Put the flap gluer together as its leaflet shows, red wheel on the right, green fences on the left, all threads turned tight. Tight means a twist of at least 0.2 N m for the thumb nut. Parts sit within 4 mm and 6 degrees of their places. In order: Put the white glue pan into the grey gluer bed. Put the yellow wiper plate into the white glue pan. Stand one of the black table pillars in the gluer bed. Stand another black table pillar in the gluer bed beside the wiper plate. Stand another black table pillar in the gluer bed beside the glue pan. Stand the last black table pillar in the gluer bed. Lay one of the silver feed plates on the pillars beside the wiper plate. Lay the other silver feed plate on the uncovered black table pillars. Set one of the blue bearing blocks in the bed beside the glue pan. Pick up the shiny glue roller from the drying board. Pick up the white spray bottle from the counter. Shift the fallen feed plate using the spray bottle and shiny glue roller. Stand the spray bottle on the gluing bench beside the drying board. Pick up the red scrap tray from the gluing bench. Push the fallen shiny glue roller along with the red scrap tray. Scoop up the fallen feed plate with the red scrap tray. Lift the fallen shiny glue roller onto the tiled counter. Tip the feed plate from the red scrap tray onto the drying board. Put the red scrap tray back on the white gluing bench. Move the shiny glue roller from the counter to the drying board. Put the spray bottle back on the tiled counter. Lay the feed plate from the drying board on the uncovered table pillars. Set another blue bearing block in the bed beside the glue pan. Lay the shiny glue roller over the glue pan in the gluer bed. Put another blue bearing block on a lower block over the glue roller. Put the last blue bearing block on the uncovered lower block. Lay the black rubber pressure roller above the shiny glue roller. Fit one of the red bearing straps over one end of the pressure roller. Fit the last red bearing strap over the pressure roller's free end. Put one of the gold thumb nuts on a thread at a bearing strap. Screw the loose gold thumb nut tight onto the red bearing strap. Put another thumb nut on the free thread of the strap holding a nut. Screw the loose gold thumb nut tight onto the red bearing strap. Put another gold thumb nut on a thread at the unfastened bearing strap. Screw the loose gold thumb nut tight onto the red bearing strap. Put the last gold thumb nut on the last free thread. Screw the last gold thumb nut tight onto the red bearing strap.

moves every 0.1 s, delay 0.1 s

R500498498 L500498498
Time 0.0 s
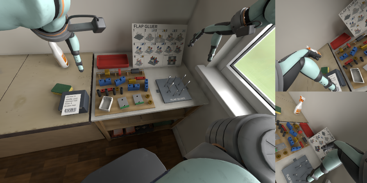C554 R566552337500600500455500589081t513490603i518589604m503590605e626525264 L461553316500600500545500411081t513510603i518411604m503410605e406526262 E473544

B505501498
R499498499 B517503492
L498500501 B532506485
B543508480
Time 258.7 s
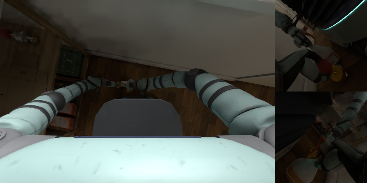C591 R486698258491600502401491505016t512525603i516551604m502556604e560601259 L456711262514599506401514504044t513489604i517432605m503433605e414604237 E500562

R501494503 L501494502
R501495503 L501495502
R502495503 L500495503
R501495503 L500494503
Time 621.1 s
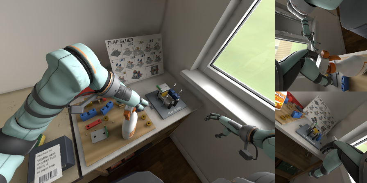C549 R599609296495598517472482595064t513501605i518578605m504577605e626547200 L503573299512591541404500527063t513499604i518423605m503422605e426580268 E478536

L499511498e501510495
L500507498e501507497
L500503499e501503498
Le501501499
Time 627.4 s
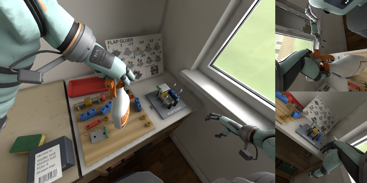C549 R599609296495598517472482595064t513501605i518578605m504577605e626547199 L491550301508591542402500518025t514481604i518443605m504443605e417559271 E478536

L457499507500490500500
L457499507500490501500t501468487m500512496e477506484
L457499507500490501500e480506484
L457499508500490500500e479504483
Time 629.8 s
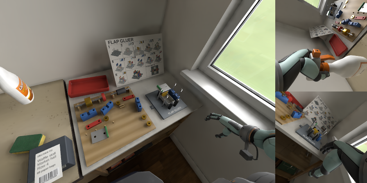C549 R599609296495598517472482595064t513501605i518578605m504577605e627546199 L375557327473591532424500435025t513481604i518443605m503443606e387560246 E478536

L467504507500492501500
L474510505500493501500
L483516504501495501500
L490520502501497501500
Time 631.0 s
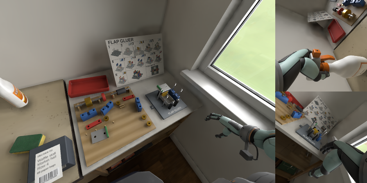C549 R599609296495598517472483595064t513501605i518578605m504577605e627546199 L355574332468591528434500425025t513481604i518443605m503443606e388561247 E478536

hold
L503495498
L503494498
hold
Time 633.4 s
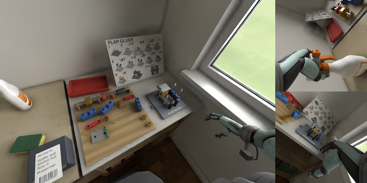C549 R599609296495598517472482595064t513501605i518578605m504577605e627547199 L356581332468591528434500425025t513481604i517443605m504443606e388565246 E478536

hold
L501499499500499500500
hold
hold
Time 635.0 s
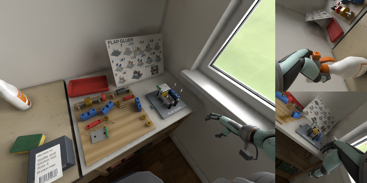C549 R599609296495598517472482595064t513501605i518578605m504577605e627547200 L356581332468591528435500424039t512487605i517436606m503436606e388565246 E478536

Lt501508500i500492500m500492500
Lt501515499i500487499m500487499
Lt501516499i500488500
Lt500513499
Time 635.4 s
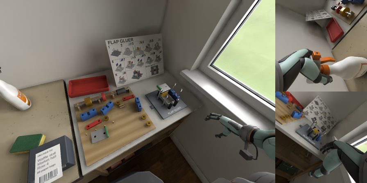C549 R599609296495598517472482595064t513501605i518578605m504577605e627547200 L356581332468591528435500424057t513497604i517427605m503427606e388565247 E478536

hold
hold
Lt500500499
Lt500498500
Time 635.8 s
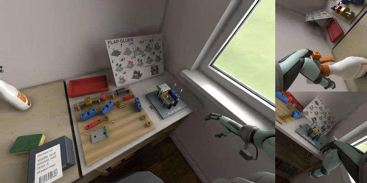C549 R599609296495598517472482595064t513501605i518578605m504577605e627547200 L356581332468591528435500424071t513506604i517422606m503423605e388565247 E478536

Lt500496500
Lt499494501
hold
hold
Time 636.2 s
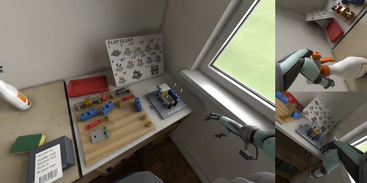C549 R599609296495598517472482595064t513501605i518578605m504577605e627547200 L356581332468591528435500424067t513502604i517422606m503423605e388565246 E478536

L500499499t500498501
L499500499
Lt500498500
hold
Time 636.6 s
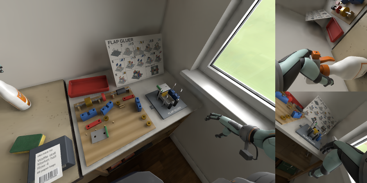C549 R599609296495598517472482595064t513501605i518578605m504577605e627547200 L355581332468591528435500424064t513499605i517422606m503423605e388565247 E478536

hold
hold
L501492499t500501500
L501486499
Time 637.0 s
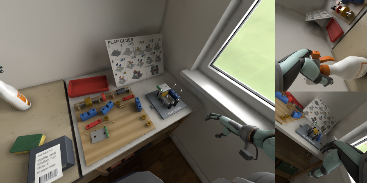C549 R599609296495598517472482595064t513501605i518578605m504577605e627547200 L355581332468591528435500424063t513498604i517422606m503423605e388565247 E478536

L500482499
L500479499
L501479498
L501479498
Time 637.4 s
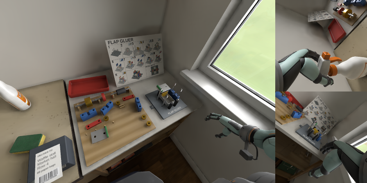C549 R599609296495598517472482595064t513501605i518578605m504577605e627547200 L355573332468591528435500424064t513499604i517422606m503423605e388561248 E478536

L500478499
L500478499
L501477497
L503477494
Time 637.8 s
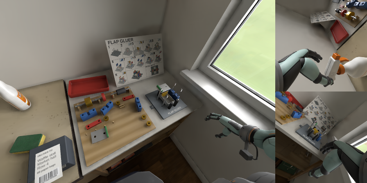C549 R599609296495598517472482595064t513501605i518578605m504577605e627547200 L355564332468591528435500424064t513499604i517422606m503423605e388555249 E478536

L506482486499498498500
L510487477498495497500
L513494467497493496500
L516499460496493495500
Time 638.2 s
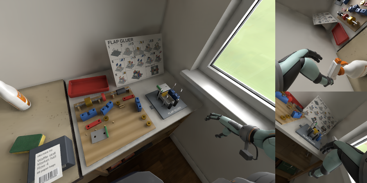C549 R599609296495598517472482595064t513501605i518578605m504577605e627547200 L359557324469592524439500421064t513499604i517422606m503423605e386555246 E478536

L518501456496492494500
L519501455496492493500
L520501455496492493500e487508459
L520501455496491493500e489505458
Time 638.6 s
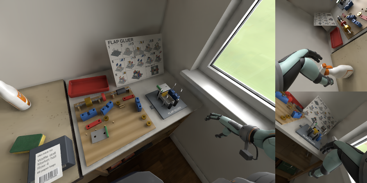C549 R599609296495598517472482594064t513501605i518578605m504577605e627547200 L367558306474595516449500414064t513499604i517422606m503423605e378563230 E478536

L519502454496491493500e490501456
L519502454496492492500e491498454
L519501455497492492500e494496454
L520501455497492493500e498497455
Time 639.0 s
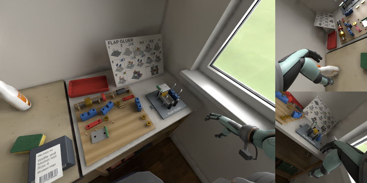C549 R599609296495598517472482595064t513501605i518578605m504577605e627547200 L375559286482598508461501408064t513499604i517422606m503423605e374564210 E478536

L520501454497492493500e501498457
L519501454497491492500e504501459
L519501456497491492500e506503462
L518500458497492493500e507504465
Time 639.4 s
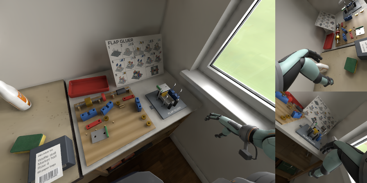C549 R599609297495598517472482594064t513501605i518578605m504577605e627547201 L384561266491600504474501403064t513499604i517422606m503423605e374565191 E478536

L515501463498494494500
L512500471498495495500
L509500479498496496500
L506500486499497498500
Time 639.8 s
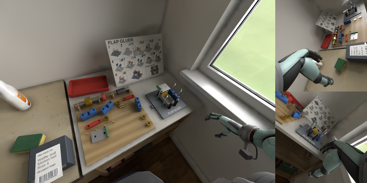C549 R599609296495598517472482595064t513501605i518578605m504577605e627547201 L390561252498600501483501401064t513499604i517422606m503423605e377567178 E478536

L503499492
hold
L501498499
hold
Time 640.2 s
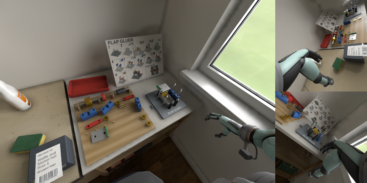C549 R599609296495598517472482594064t513501605i518578605m504577605e627547201 L391561249499600500485500401064t513499604i517422606m503423605e378568174 E478536

hold
R501494499e501499499 L501493498e501486491
R501486499501500501500e504493498 L501485498e503468481
R501479498e507485500 L501478497501500500500e505458479
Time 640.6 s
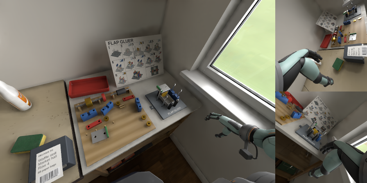C549 R599609297495598517472482594064t513501605i518578605m504577605e627548201 L391561249500600500485500401064t513499604i517422606m503423605e378566173 E478536

R501475498e509478502 L502474497e505455481
R501473499e509476503 L501473498e503456486
R500475500e508479502 L500475500e502462490
R500479500e507483501 L500479501e502468492
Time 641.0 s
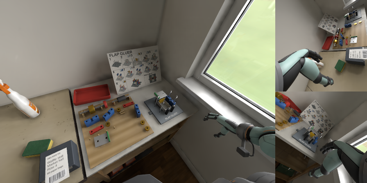C546 R596610304494598518472481594064t513501605i518578605m504577605e628552209 L388562255500600501485501401064t513499604i517422606m503423605e377559172 E478536

R500480500e507483502 L500480500e502470493
R500478500e507482502 L500478500e502468493
R501478500e506482502 L500478500e502468494
R501482500e505484502 L500482500e502472495
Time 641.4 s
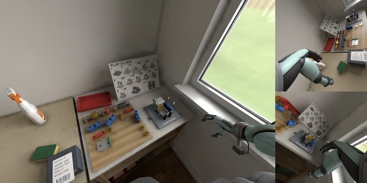C543 R594612310494598518472481594064t513501605i518578605m504577605e629555215 L386564261500600501485501401064t513499604i517422606m503423605e377556174 E478536

R500485500e505486503 L500485501e501476496
R499488500e505489503 L500489501499500500500e502477496
R500494500499500499500 Le501486498
L500499500
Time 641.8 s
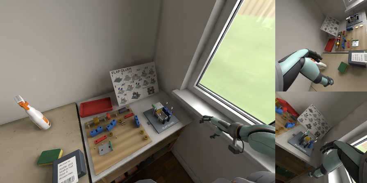C541 R592616315494598517472482594064t513501605i518578605m504577605e629558220 L384569265500600500486500401064t513499604i517422606m503423605e376554176 E478536

hold
hold
hold
B500500501
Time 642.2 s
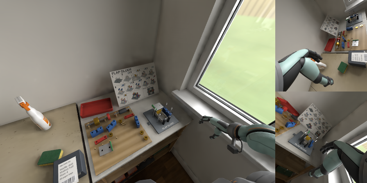C541 R592616315495598517472483594064t513501605i518578605m504577605e630558221 L384569265500600500486500401064t513499604i517422606m503423605e376553176 E478536

B499498510
B498495525
B497491541
B496488554
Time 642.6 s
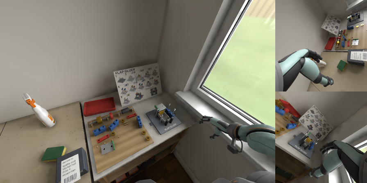C541 R592616315495598517472483594064t513501605i518578605m504577605e630558219 L384569265500600500486500401064t513499604i517422606m503423605e375553178 E478536

R502500500 B496487562
B496487563
B496488559
B496490550
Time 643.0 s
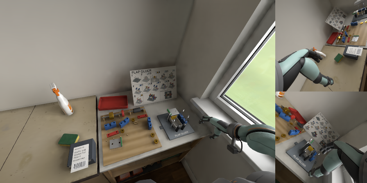C541 R592617315495598517472482594064t513501605i518578605m504577605e629558218 L384569265500600500486500401064t513499604i517422606m503423605e374553179 E478536

B497493536
B499496519
hold
hold
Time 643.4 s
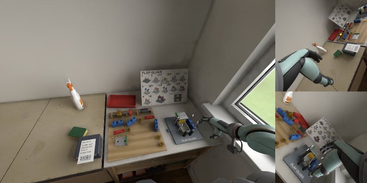C541 R592617315495598517472482594064t513501605i518578605m504577605e629558221 L384569265500600500486500401064t513499604i517422606m503423605e375553176 E478536

hold
hold
hold
hold
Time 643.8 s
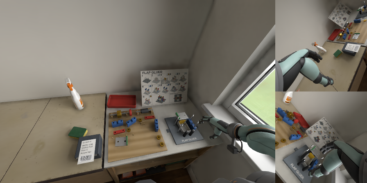C541 R592616315495598517472483594064t513501605i518578605m504577605e630558221 L384569265500600500486500401064t513499604i517422606m503423605e376553176 E478536

hold
L500499500
hold
Rm500501500
R496500500500497500500t500498500i500502500m500502500e501500503
R490503500500491500500e502502506
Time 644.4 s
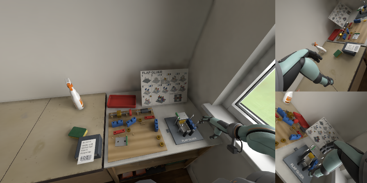C541 R592616315495598517472483594064t513501605i518578605m504578605e630558221 L384569265500600500486500401064t513499604i517422606m503423605e376553176 E478536

R480507501499483500500e504505515
R468510502498475499500e506509526
R460513503498469499500e506516535
R456514503498465499500e505513545
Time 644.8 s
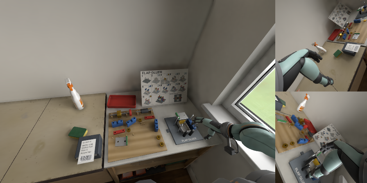C541 R583620315492599514449484584068t513499604i518579605m504579605e631561228 L384569265500600500486500401064t513499604i517422606m503423605e376553176 E478536

R454514503499463499500e503507556
R453515503499463499500e499507562
R453515503499463498500e493512564
R454514503499463498500e486520562
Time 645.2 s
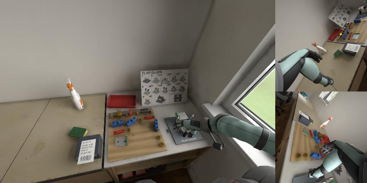C541 R562627316489599506412487546068t513499604i518579605m504579605e632566251 L384569265500600500486500401064t513499604i517422606m503423605e376553176 E478536

R454514502499463498500e478528560
R453514502499463498500e471535556
R453514502500463498500e462538553
R453514502501463498500e455536551
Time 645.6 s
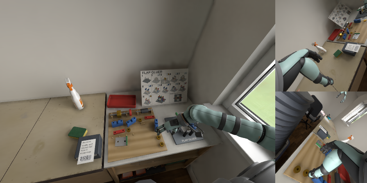C541 R542635317491600499401491491068t513499604i518579605m504579605e623577277 L384569265500600500486500401064t513499604i517422606m503423605e376553175 E478536

R453513501501463498500e448531548
R453513501501464498500
R453513502502464498500
R454514502502464499500
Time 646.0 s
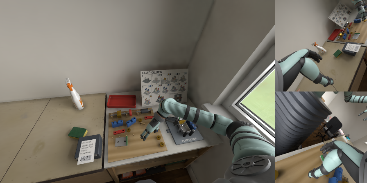C541 R521642318495600496421494439068t513499604i518579605m504579605e601592298 L384569265500600500486500401064t513499604i517422606m503423605e376553175 E478536

R454514501502464499500
R454514501503464499500
R456513501503466500500
R460512501503468500500
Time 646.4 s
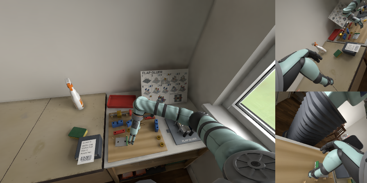C541 R500649319499600497467497406068t513499604i518579605m504579605e570596312 L384569265500600500486500401064t513499604i517422606m503423605e376553175 E478536

R469509501503475500500
R479506500502483500500
R489504500501491500500
R497503500
